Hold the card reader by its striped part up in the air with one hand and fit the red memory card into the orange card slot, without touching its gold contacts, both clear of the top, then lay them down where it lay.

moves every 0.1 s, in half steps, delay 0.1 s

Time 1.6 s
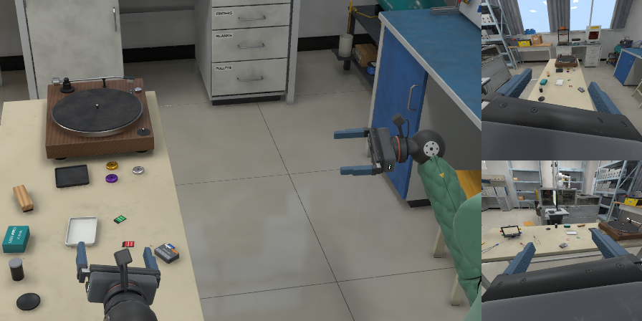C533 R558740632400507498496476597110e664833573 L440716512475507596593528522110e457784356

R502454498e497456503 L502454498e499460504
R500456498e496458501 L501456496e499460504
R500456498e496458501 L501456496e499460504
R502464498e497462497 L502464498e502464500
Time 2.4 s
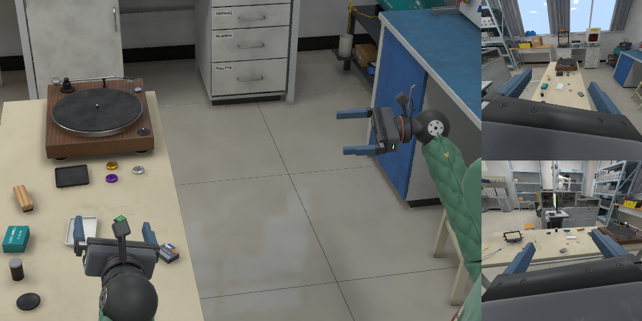C533 R558728632400507498496476597110e664820571 L440704512475507597593528522110e458772356

hold
hold
R490502498500500498460 L504506511498504500472
R475510501499500496460 L504520530494508501500
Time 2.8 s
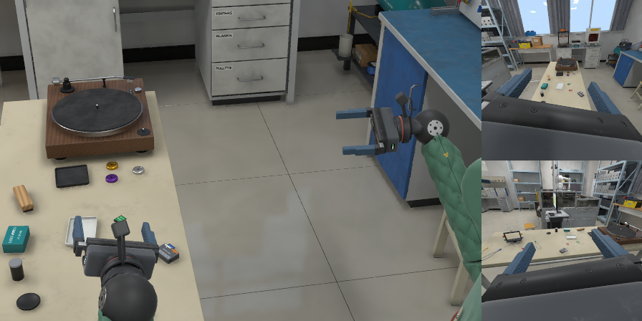C533 R557728632400508498496476597109e664820572 L440705513476508597594528521110e458771356

R454520504497500493460 L502540556490512500500
R437530506498502491460 L501554576488516497500
R429536507498502491473 L501562586486516497500
R429534507495502493500e462498514 L502562584486516499500
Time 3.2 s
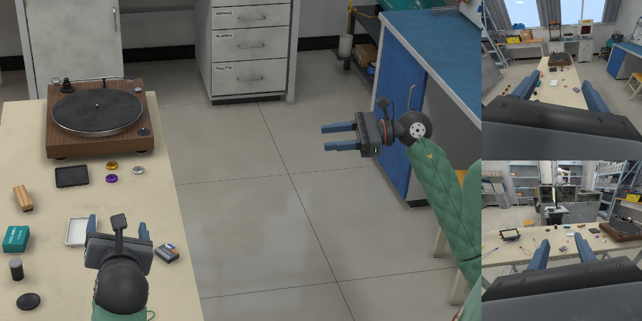C533 R544735634401513498495478597042e660819575 L440716528486516598596528509082e454772367

R431532505495502493500e458498513 L504562583488516499500
R432534503498500491500e460496516 L504562583488516499500
R430534503498500491500e459496519 L504562583488516499500
R427536506498502491500e455496519 L504564583486516499500
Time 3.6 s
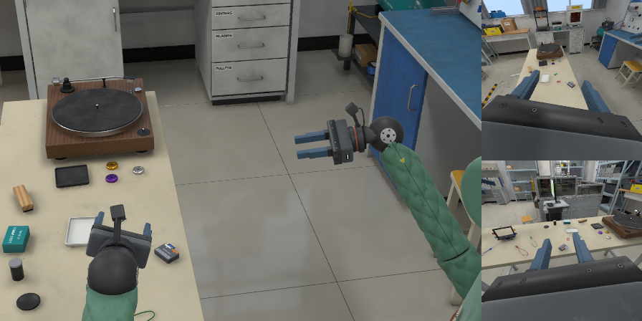C533 R528743636402519498494481598042e653818578 L440730547498525597596528495082e451773382

R427534506498502491500e453496516 L504564583486516499500
R427534506498502491500e449494515 L504564585488516499500
R431536505498502491500e450496513 L502566580488514499500
R430536503498502491500e448496513 L504566581486516499500
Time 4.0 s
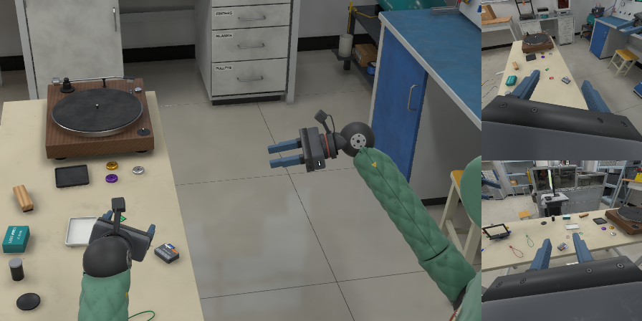C533 R512751638403526499494483598042e643818581 L440745566509535593595526481082e449774399

R430534503498502491500e446494512 L503566579486516497500
R427534504498500491500e442492512 L504566581488516497500
R427538504496500491500 L502568580488514499500
R429538505496502491500 L503570579486514499500
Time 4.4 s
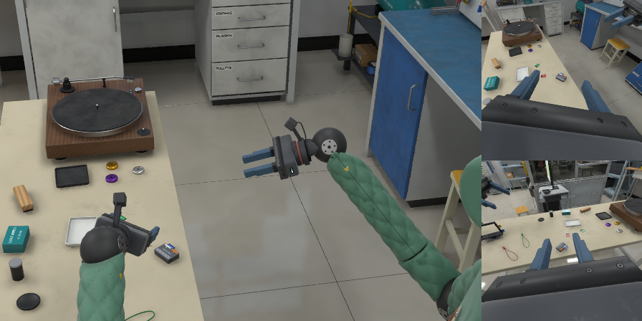C533 R497760639405532498494486599042e633816583 L441761584521543588592522467082e450774417

R431536505498502491500 L504568575486514499500
R431536505498502491500e438494504 L506568575488516499500
R429538505497502493500e434494502 L506570575488516499500
R430538503497502493500e436492500 L506572573488514499500
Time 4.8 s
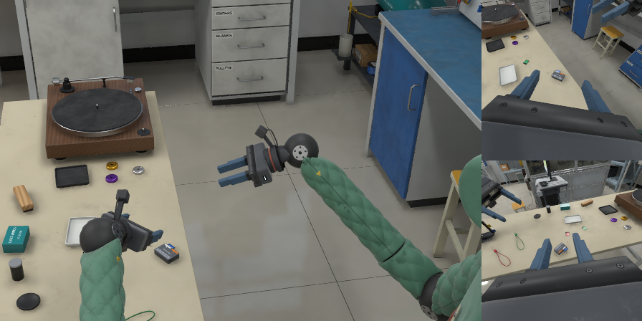C533 R481769641407537498494489599042e622815584 L442776601532551580587517455082e453773436

R432538503498502491500e438488502 L507574571488514499500
R432538503498502491500e436486502 L509574570488516499500
R431542505498500491500e436486502 L507576569486516499500
R431542505498500491500e436484502 L510580566485514501500
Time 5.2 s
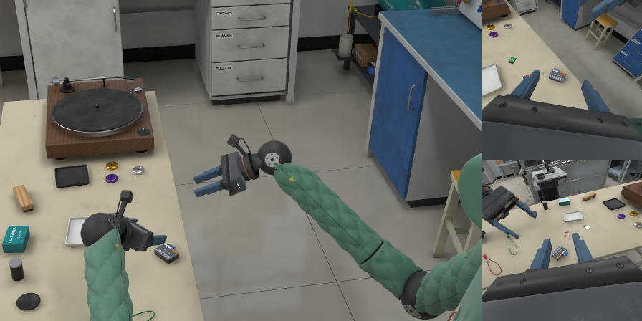C533 R466779643410543498494491599042e611813584 L443794617542558570581511443082e460771458

R434542504498502491500e436484500 L511582560487514501500
R436542502498502491500e437482498 L511582552488514499500
R436546502498502491500e437480498 L512574540488514499500
R436548502498502491500e437480498 L512562527487514501500
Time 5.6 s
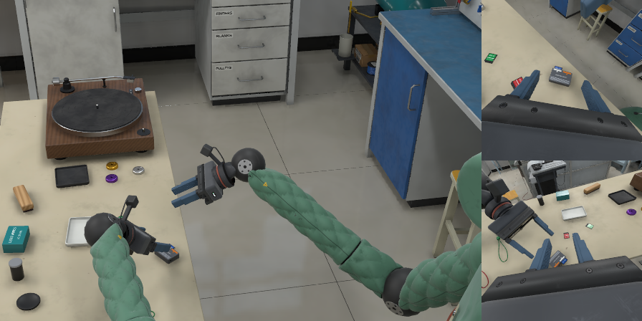C533 R452789644413549498494494600042e600810584 L445811629550563560575504433082e471765480

R444548502498502491500e439480497 L511544513487512501500
R453542500498502491500 L510524500492510500500
R467532499497502493500 L508508492
R482518498499500496500
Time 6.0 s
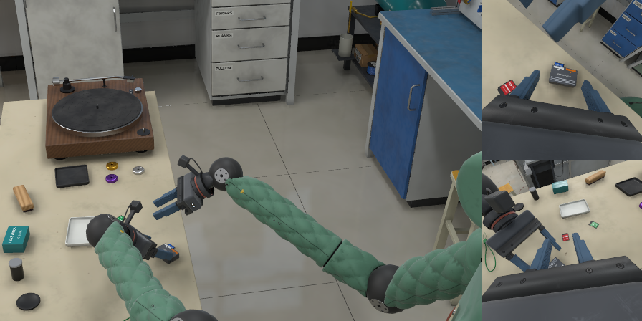C533 R441799645416554498495496600042e591807583 L447819632554566552569500428082e478758493

R493508496501500496500
hold
hold
R502496498 L504492493
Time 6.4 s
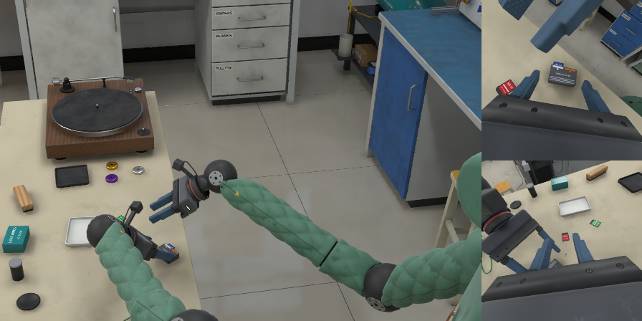C533 R440801645416555498495496600042e590807583 L447819632554566552569500428082e478758493

hold
hold
R501494494
R501492494
R501492496
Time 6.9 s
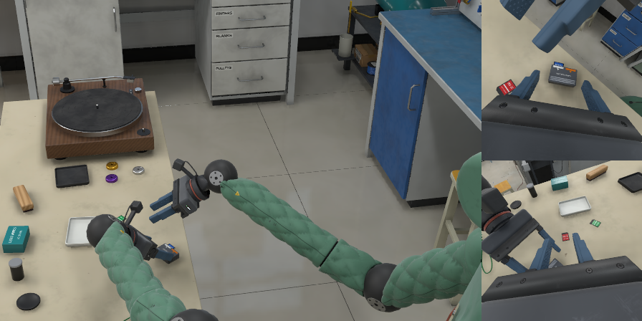C533 R440800645416555498495496600042e590807583 L447819632554566552569500428082e478758493

hold
hold
R501496496 L510502492500500502496
L516510493
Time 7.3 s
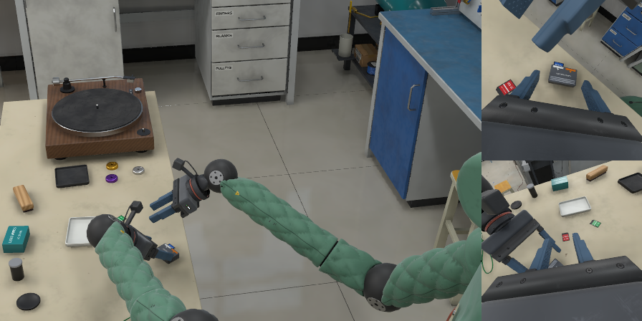C533 R440800645416555498495496600042e590807583 L447820632553567552569500428082e478758493

L515516495498498500500
L512514494
L510510492
L507504489
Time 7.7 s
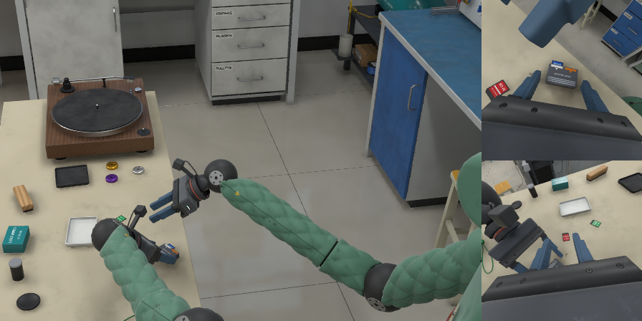C533 R440800645416555498495496600042e590807583 L449825632553567551570499428078e481759495

hold
hold
L505492489502500500460
L505492489502500500460
L507492489500500500460
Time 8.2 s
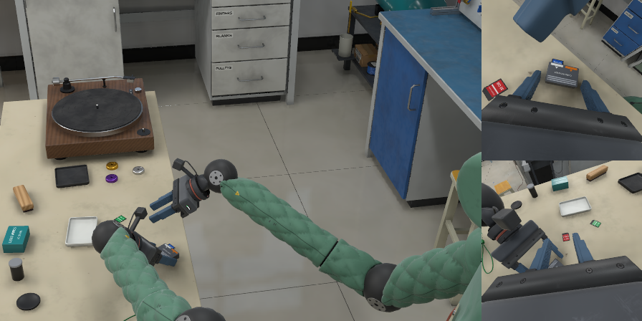C533 R440800645416555498495496600042e590807583 L449825632553567552570500428078e481759495

hold
L506492491500500500460
L505492489500500500490
L507492489500500502490
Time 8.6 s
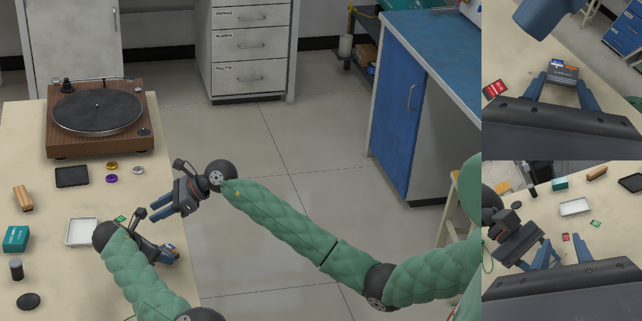C533 R441800645416555498495496600042e590807583 L449825633554567551570500428059e481759496

L507492489500500502490
L505492489
hold
L507492489
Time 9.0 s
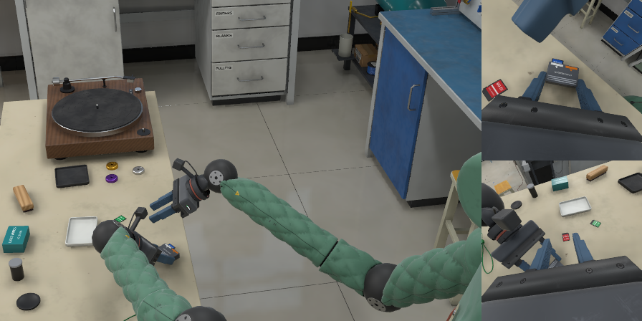C533 R440800645416555498495496600042e590807583 L449825632553567551569500428059e481759495

hold
hold
hold
L504488491500496500500
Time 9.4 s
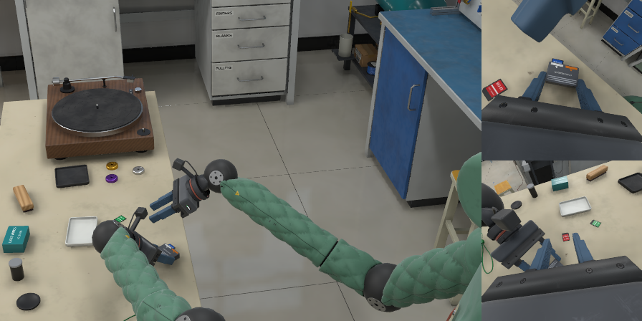C533 R440800645416555498495496600042e590807583 L449825632553567551569500428059e481759495

L504484491500494500500
L500480492502492500500
L499476494502492500500
L498474491500492500500
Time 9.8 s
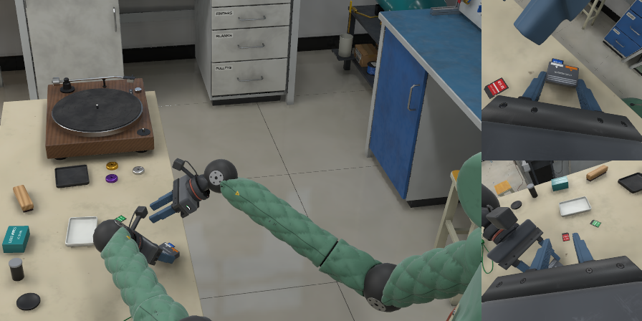C533 R440800645417555498495496600042e590807583 L449823632551567554573500431059e477762489

R500498498 L496468491500492500500
R490510498498500500500 L490456481502490500500
R478524499498500498500 L482446469502490498500
R459546499499500494500 L470442452500492498500
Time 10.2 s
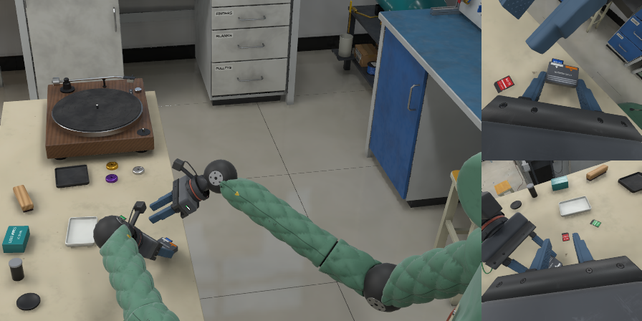C533 R439802645417555497495497600042e588806583 L447816630547568557577500436059e470765479

R449564501497502493500e437476490 L463442438500492500500
R451568501497502493500e435476488 L458450429500492500500
R461558499497502493500e443476491 L460462430500492498500
R477538501499500494500 L471474446500494498500
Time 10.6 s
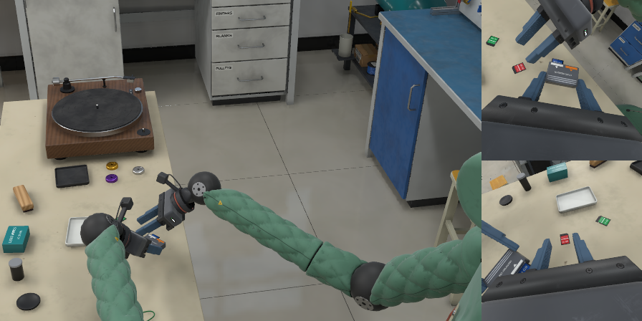C533 R429816646419559497495499600042e579803581 L439806617543567560581500441059e460766463

R490524498499500496500 L481482465500496500500
R498506500 L493490484500498500500
hold
hold
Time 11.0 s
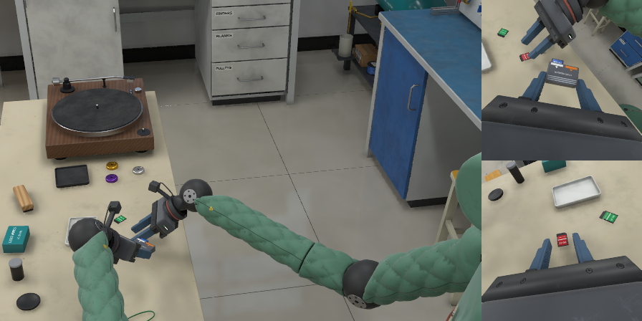C533 R427821646421561496495500600042e577802581 L435803611542567561583500444059e458767459

R499496496 L501496496
hold
L501496496
hold
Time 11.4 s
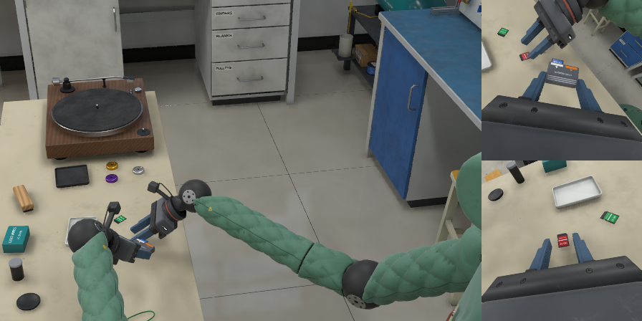C533 R426821646421561496495500600042e577802581 L435803611542567561583500444059e458767458

R501496496
L501494496
L501492494
L501492494
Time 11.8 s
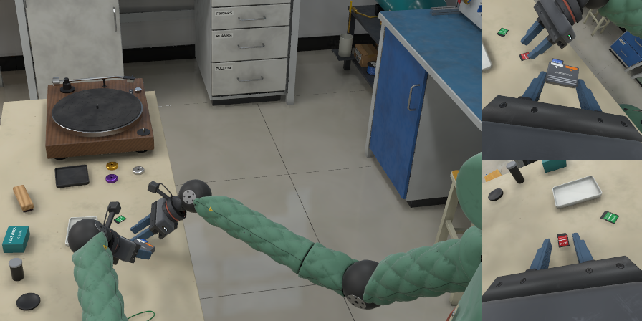C533 R426821646421561496495500600042e577802581 L435803611542567561583500444059e458767458

R502494498
hold
hold
R497504497500500498496 L502496498
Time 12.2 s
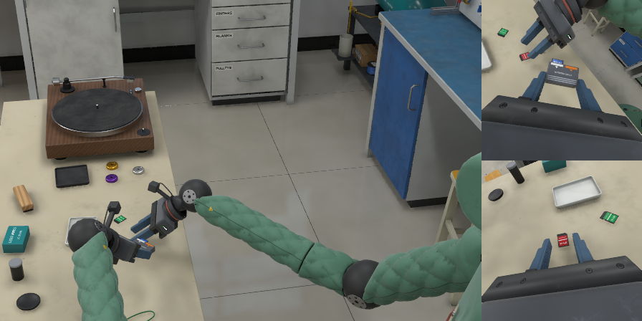C533 R426821646421561496495500600042e577802581 L435803611542567561583500444059e458767458

R491512496
R491516496
R497518497
R500510498 L501494496
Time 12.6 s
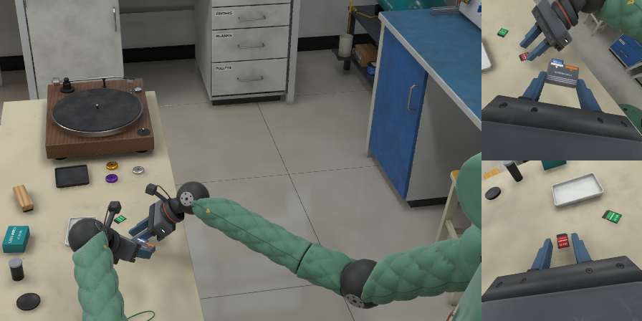C533 R425824646422562496495500600038e576801580 L436803611542567561583500444059e458767458

R500506498 L501494496
hold
hold
hold
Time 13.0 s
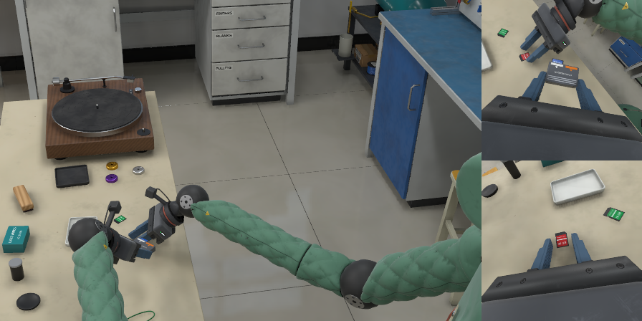C533 R425825646421562496495500600038e576801580 L436803611542567561583500444059e458767458

R500500498500500500462
hold
hold
hold
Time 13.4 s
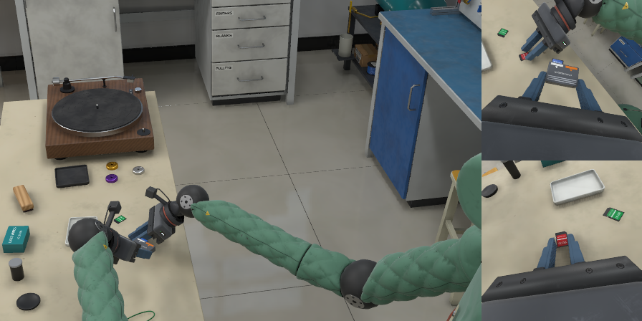C533 R425825646421562496495500600023e575801580 L436803611542567561583500444059e458767458

hold
hold
R501494494500490500500
R502490492500480500500
R502484492500472498500 L500496498
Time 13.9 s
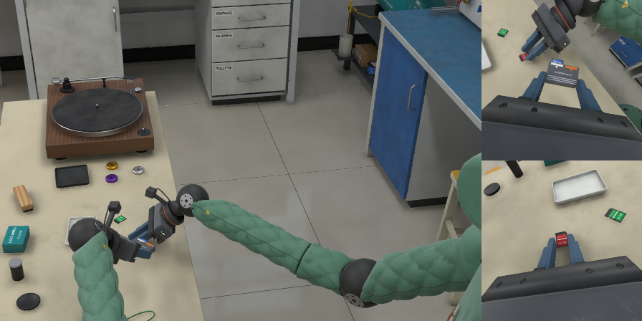C533 R425825645422562491488500599023e575800582 L435803611542567561583500444059e458767458

R504476491500468500500e461456520 L500496498
R508470490500466500500 L500496498
R514468485500464500500
R522458482500466500500 L500496498502500500500
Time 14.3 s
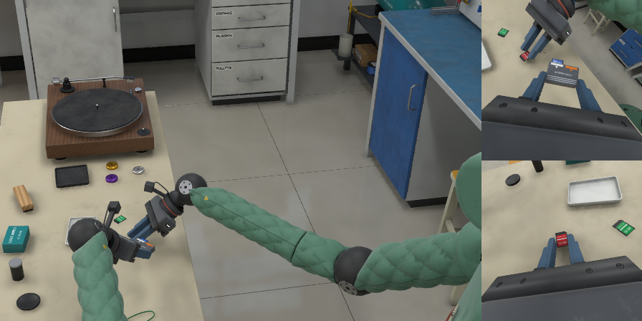C533 R426820643426562472465500594023e572794586 L435803611542567561583500444059e458766458

R533452479500466500500
R545446475500464500500 L500498498
R554448469498464500500e496478520
R560452462498464500500e501486515
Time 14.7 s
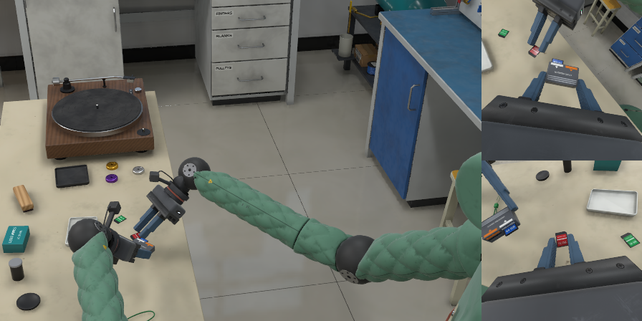C533 R435811638436562455442500582023e575791591 L435803612542567561583500444059e458767458

R561460458500464500500e503488513 L498496498
R555464455500464500500e500488510
R546470451498466498500
R527480451498472498500 L501498496
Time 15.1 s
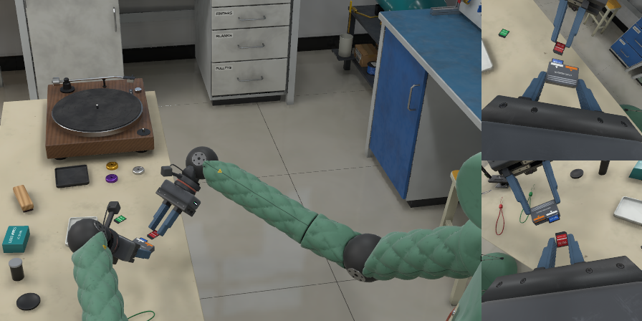C533 R446804629449562440423500564023e579792593 L435803612542567561583500444059e458767459

R510486455500478500500
R496492464500488500500
R491494475
R493496484
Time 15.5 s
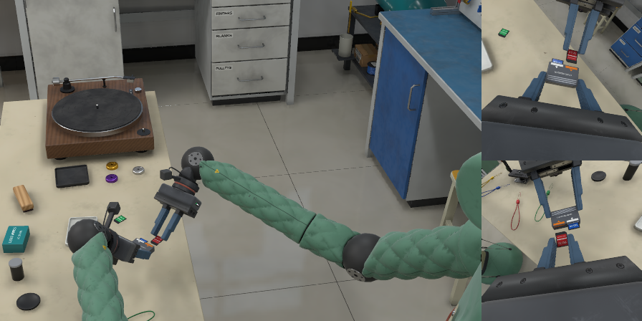C533 R446802622456562435417501556023e577792593 L435804612542567561583500444059e458767459

hold
R499496494
hold
L500496498
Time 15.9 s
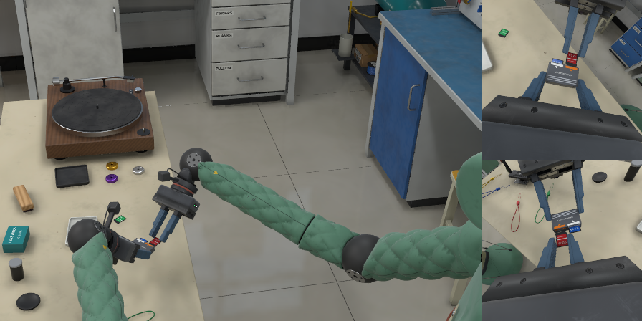C533 R446802621456562435417501556023e577792592 L435804612542567561583500444059e458767459

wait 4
L501496496
hold
hold
R500496498500498502500
R500496498501498504500
R499494496
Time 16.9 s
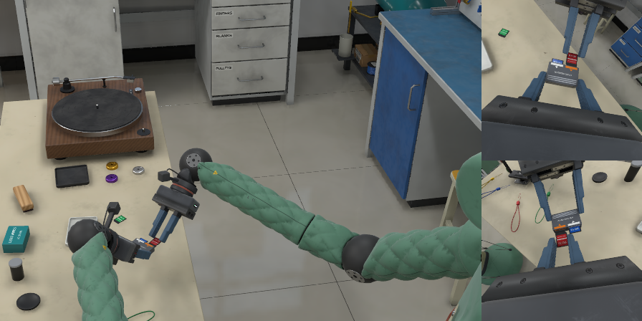C533 R446802621456561434417500556023e577792592 L435804612542567561583500444059e458767459

R497496493
R497496493
R498496491
R496496491
